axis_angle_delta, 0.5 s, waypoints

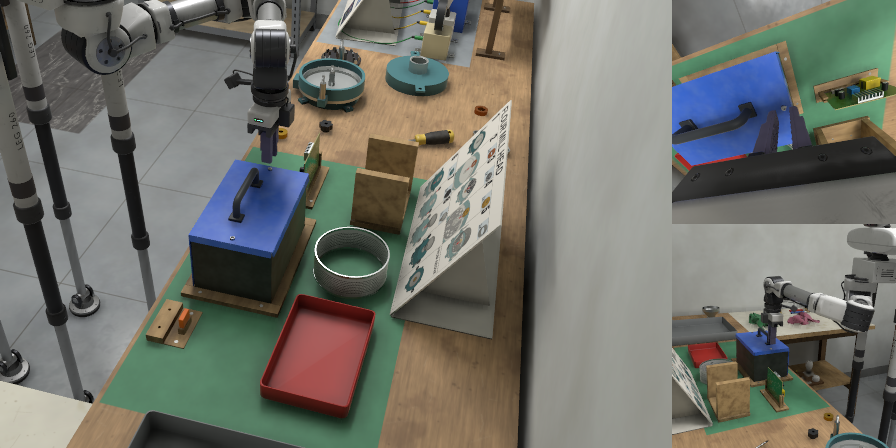R 613 33 181, 0 0 -100, -16 99 -1, 17. Base. Camera 1191 -964 967, -30 71 -64, 90 44 7

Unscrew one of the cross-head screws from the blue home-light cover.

position: 0.1 -0.1 -2.7; rotation: 0.60 0.04 0.80 0.7
base: -0.1 0.0 0.0
